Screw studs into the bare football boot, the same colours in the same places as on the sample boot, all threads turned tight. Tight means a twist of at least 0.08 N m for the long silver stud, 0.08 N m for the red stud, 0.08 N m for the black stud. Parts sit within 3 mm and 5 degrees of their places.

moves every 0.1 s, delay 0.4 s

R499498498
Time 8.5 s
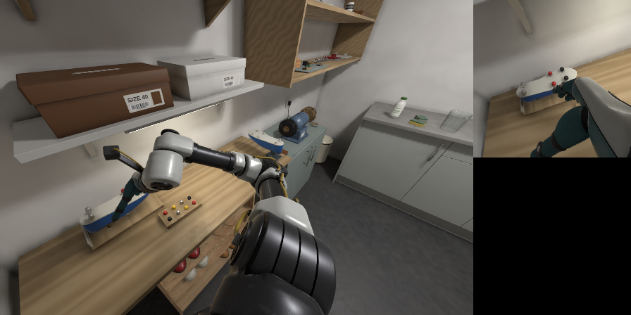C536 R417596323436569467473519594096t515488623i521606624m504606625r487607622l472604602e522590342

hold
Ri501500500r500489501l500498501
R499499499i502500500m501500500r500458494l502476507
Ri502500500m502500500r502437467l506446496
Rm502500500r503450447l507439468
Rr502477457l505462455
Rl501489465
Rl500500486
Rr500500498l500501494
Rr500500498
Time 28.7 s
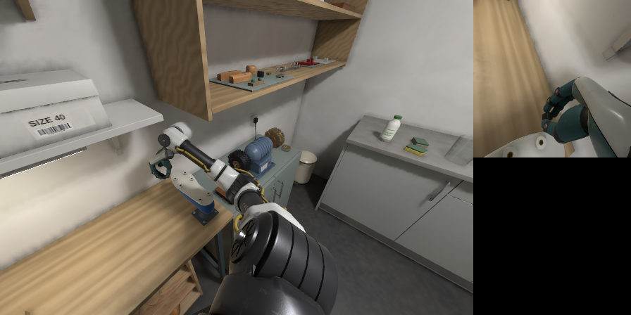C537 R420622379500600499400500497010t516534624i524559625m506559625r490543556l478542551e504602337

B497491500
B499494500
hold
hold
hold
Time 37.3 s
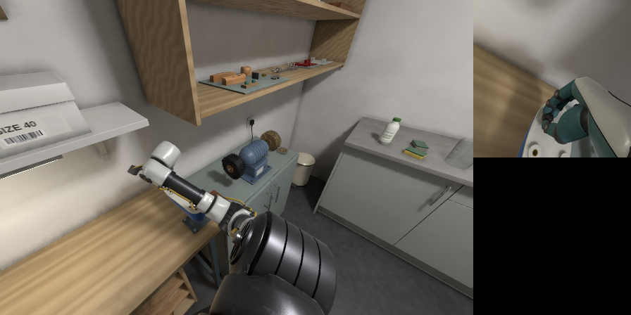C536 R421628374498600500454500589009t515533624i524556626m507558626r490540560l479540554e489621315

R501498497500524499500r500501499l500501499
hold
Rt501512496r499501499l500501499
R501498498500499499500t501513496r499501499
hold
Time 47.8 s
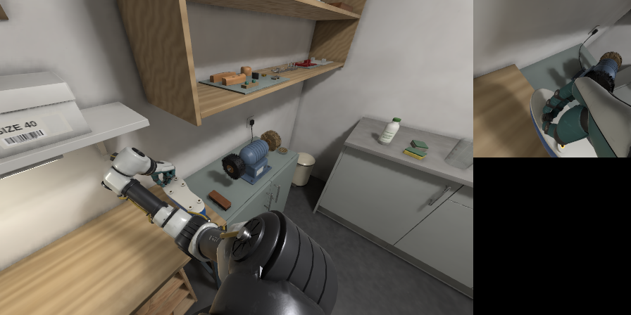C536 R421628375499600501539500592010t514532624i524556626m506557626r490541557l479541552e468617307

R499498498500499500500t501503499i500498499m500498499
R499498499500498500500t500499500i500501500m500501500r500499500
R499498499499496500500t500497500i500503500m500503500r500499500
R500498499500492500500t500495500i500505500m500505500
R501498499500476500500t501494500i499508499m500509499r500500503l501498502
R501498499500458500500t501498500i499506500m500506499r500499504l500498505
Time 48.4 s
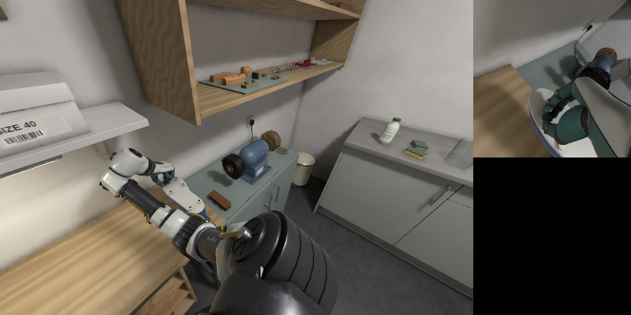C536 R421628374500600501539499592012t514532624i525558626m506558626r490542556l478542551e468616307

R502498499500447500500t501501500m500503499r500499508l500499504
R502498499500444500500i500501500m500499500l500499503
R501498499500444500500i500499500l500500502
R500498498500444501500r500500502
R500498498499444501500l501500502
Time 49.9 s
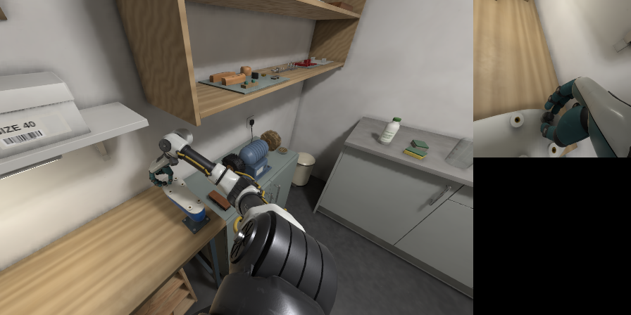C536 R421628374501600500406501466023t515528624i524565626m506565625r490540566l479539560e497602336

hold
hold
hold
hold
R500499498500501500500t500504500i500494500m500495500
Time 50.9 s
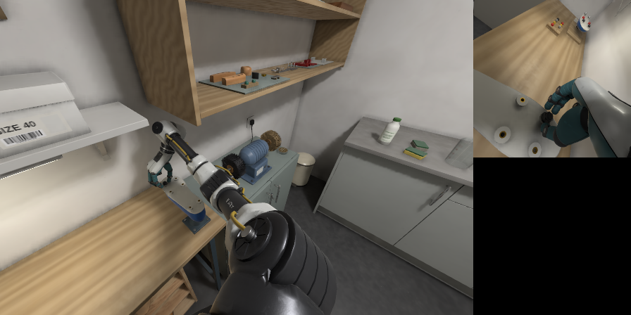C536 R421628374500600499430499428018t515530624i524562626m506563625r490540566l479539560e485597335

R502499499500550500500t500505499i499495498m500498499
R502499499500551501500t501511497i498493497m500496497r500500498l500500498
R501499499500551501500t502516496i498490497m499493496r500500497l501500497
R500498498501551500500m499492496
R500498498501552500500t503513496r500500497l501501497
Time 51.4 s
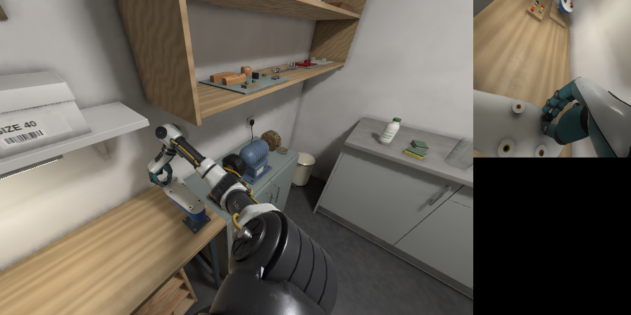C536 R421628374500600499408500461013t515530624i524558626m506557627r490540566l479539560e501603336

R500498499501554500500r500500497
R500498499500555500500t504513496l500500498
R500498499500556500500r500500497l500500498
R500499498500556499500
R500498498500555499500r500501497l500501498
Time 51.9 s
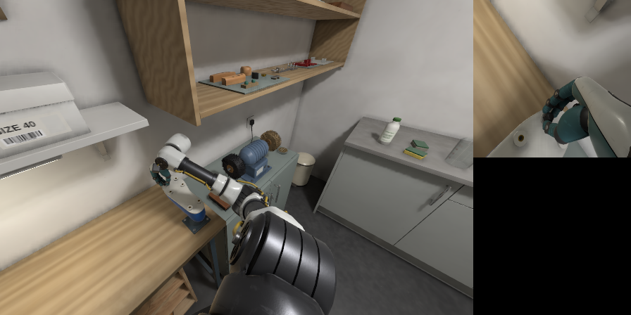C536 R421628374499600500413500549010t513533624i525557626m506558626r490540562l479540556e505614327

R500498498500556498500m500495498l500501498
R500499498500555498500
R500498497501544499500r500501499l500501499
R500498498501523499500
R500498498
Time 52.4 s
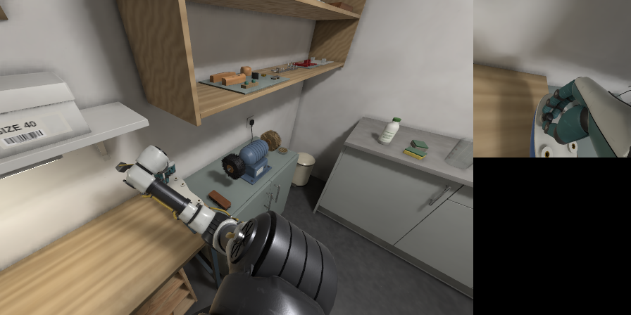C536 R421628375498600500491500600010t514532624i525557626m506557625r490541558l479540553e478621310

Rt505512497i498492497m500495497r499501499l500500499
Rt504509497i498493497
Rt503507498i498495498m500497498
R500498498499499500500t501502500i499498500m500499500r501500500
R500498498499498500500t500499500i500501500m500501500r501499501l500500501
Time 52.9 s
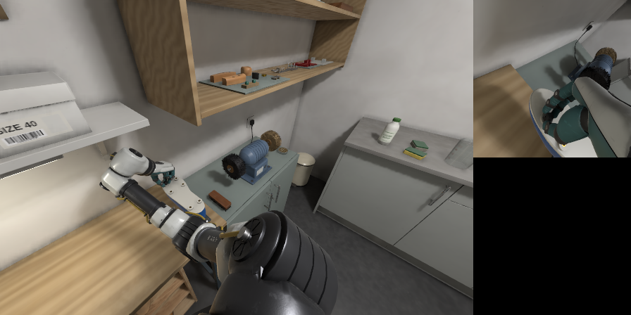C536 R421628374500600501540499592010t513533624i525557626m506558626r490542557l478542551e468616307

R500498499500496500500t500497500i500502500m500503500
R500498499500492500500t500495500i500504500m500505500
R501498499500476500500t501494500i500510500m500508500r499500503l501499504
R501498499500458500500t501498500i499506499m500505500r500499504l500499503
R502499499500447500500r500499503l501498505
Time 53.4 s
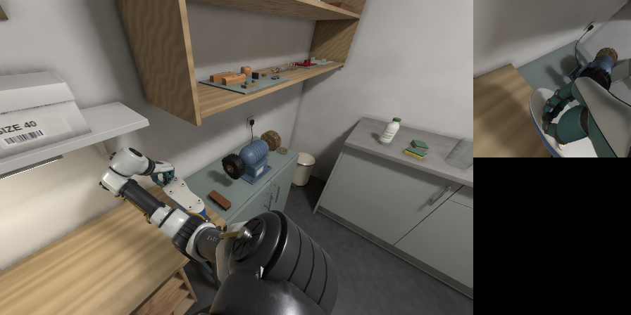C536 R421628374500600500538500592013t514532624i525559626m506559626r491542557l478542551e468617307

R502498499500444501500i500499499m501500500r500499505l500500503
R501498499500444501500i500499500l500500502
R500497498500444501500r500500504l500500502
R499498498499444500500
R500498498499444500500
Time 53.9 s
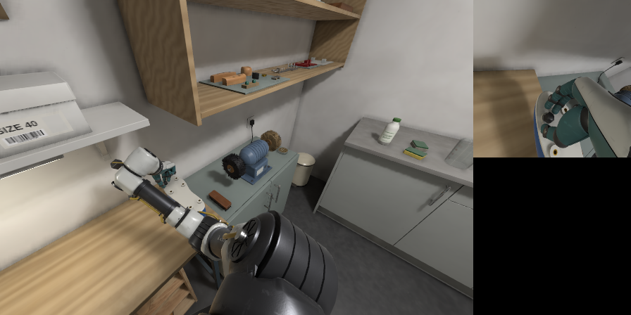C536 R421628375500600500479500598024t514527624i524566625m506566626r490540561l478540556e486621314

R500498498499446501500l501500501
R500497499499448501500
R500497500499450501500l500499501
R500497500499451501500
R500498499499449501500
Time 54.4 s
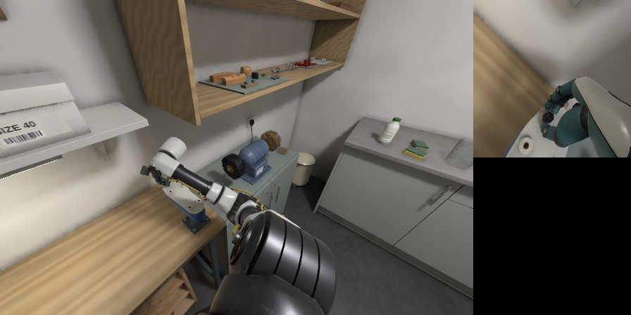C536 R421628374501600500407501536023t515528624i524565626m507566625r490540565l478540559e508609331

R500498499499448500500
R499497498500458500500
R499497497500477500500
hold
hold
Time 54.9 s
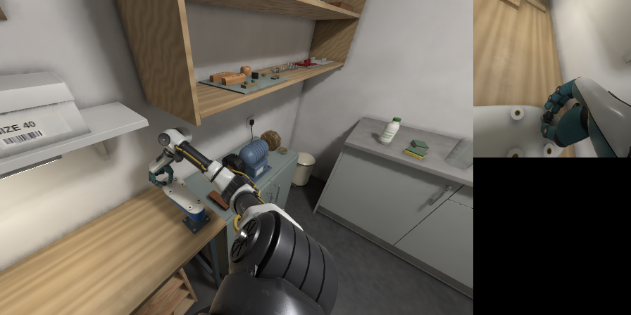C536 R421628374500600500413500450023t515528624i524565626m507566625r490540566l478539560e491600335

hold
hold
hold
R500498498500501500500t500504500i500495500m500494500
R501498498500502500500
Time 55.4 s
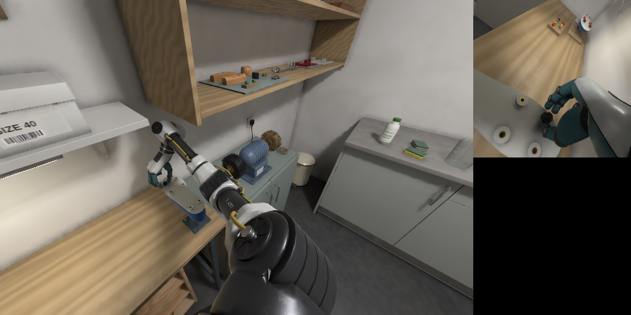C536 R421628374500600499431500427023t515528624i524565626m507566625r490540566l478539560e484597335

R502498498500504500500t500504500i500494500m500494500
R501498498500507500500t500499500i500494500m500494500
R501498499501524500500i500494500m500494500
R501498499501541500500i500494499m500499499
R502498499500550501500t501506499i499497499m499497498
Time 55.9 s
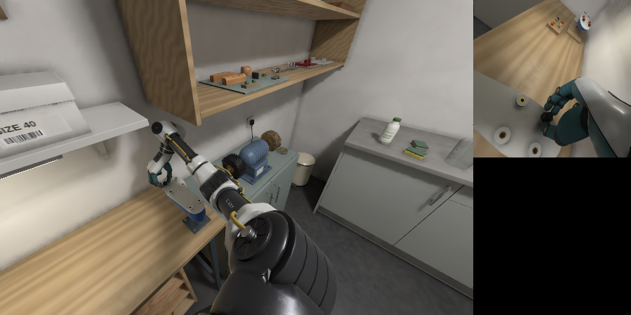C536 R421628374501600499430500429016t515530624i524561626m507561626r490540566l478539560e485597335

R502499499500551501500t501511498i498496498m499495497r500500498l501501498
R501499499500551501500t502515496i498494497m499491496r500500497
R500498499501551500500t501512496i498492497l501501497
R500498499501551500500r500500497
R500498499501553500500r500500497l500500498
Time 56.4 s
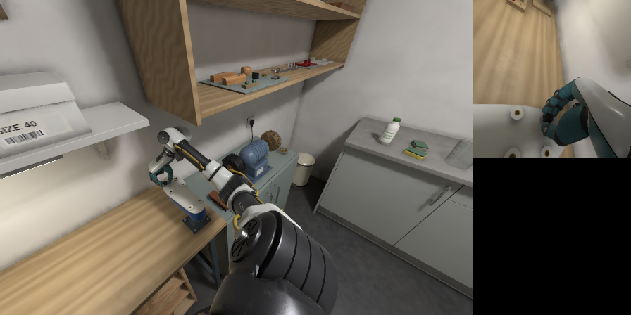C536 R421628374500600499402500478012t515531624i524556626m506559626r490540566l478539560e505604335

R501498499500556500500l500500498
R501498499500556500500r500500497l500500498
R501498499501555499500
R501498498501555499500i499493497r499501497l500501498
R501498498500556499500
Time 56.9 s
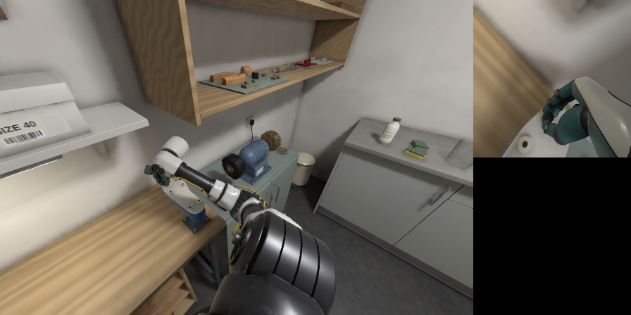C536 R421628374499600499423500564010t515533624i524556625m506558626r491540561l479540556e500617323

R501498498500556499500
R500497498500544499500t500512497r500501499l500501498
R500497497500523499500
R501497498500507499500
Ri498495498r500501499
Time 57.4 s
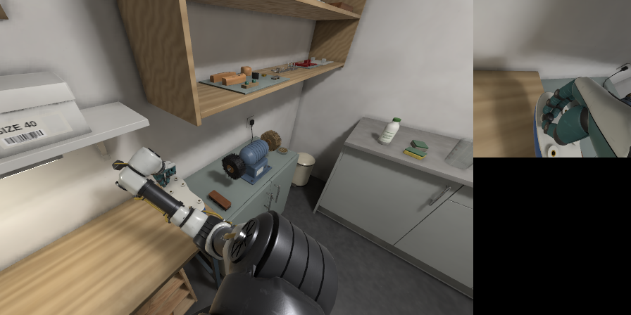C536 R421628375498600500511500599009t515533624i524556625m506558626r490541558l478541553e473619308

hold
Rt501508498i499495499m500493497
R501498498500498500500t500503499i500498499m500498499
R501498498500497500500t500499500i500501500m500501500r500499501
R500498498500496500500t499497500i500503500m500503500
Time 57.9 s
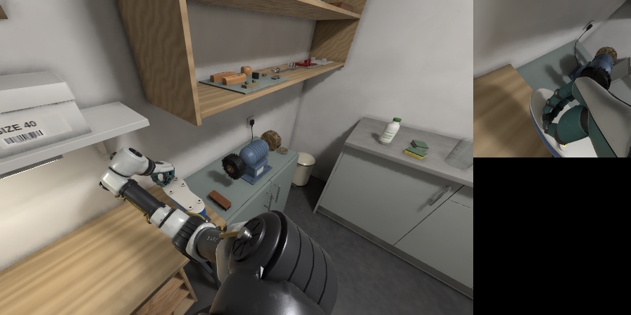C536 R421628374500600501541500591009t514533624i524556625m506559626r490542556l478542551e468616307

R500498498499492500500t499495500i500504500m500505500
R501498499499476500500t500494500i500507499m500506499r500500503l500498504
R501499499500457500500t501498500i499507499m500505499r500499503l500499503
R501498500500447500500i499504500m500502499r500499507l501498505
R501498499500444500500l500500503
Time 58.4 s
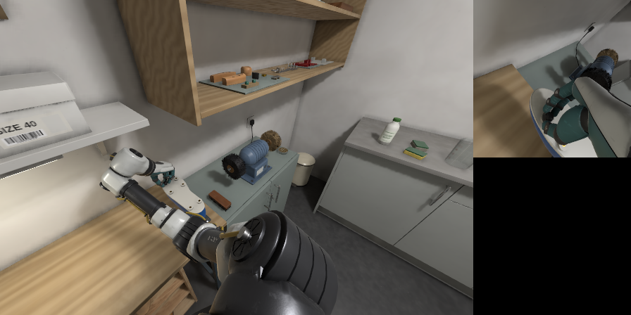C536 R421628374500600501537500593014t514531624i525559626m506561626r490541557l478542551e469617307

R501497499500444500500m500499500l500500503
R500498498500444501500r500500502l500500502
R499498498499444501500r500500502
R500498498499444501500
R500497498499446501500l501500501
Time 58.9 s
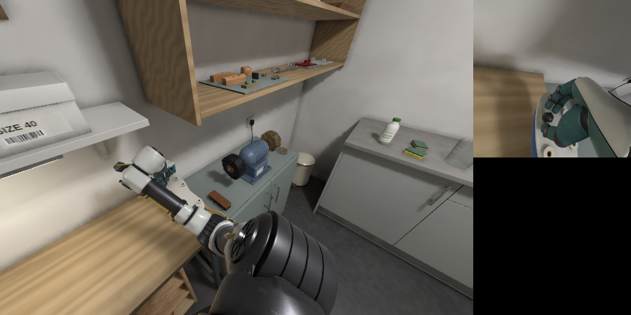C536 R421628375501600500460500592023t515528624i524566625m506566625r490540564l478540557e492621317

R500497499499448501500
R499497499499450501500
R500498500499450501500l500499501
R500498500499449501500
R500498500499448500500
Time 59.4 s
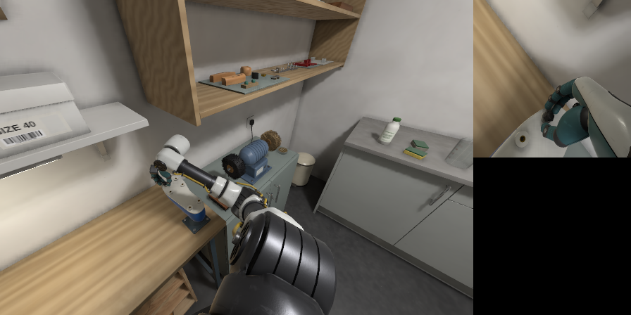C536 R421628374501600500402501519023t515528624i524566625m506566625r490540566l479540559e508607333

R499497498500458500500
R499497496500477500500
hold
hold
hold
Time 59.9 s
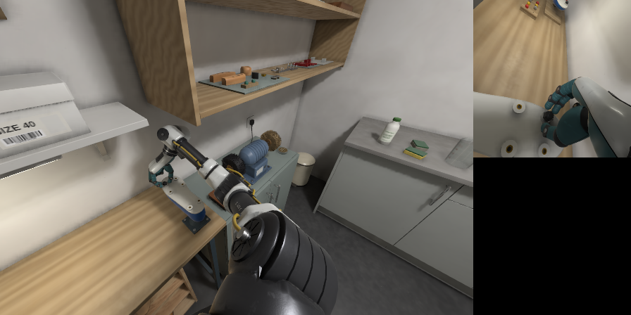C536 R421628374500600499423500436023t515528624i524566625m506566625r490540566l479539560e486598335

hold
hold
R500498499500501500500t500504500i500496500m500495500
R501498499500502500500
R501498498500504500500i500496500m500495500
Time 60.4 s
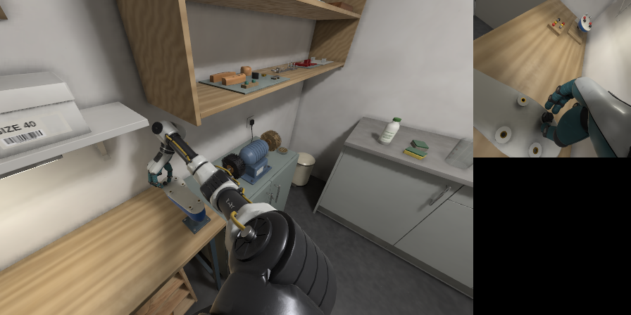C536 R421628374500600500431500427023t515528624i524566625m506566625r490540566l479539560e484597335

R501498498500507500500t500503500i500496500m500495500
R501498499500524500500t501499500i500496500m500495500
R501498499501541500500i500495500m500495500
R502498498501550500500t501501500i500499500m500499500
R502498498500551501500t501507499i499498499m500498498r500500499l500500499
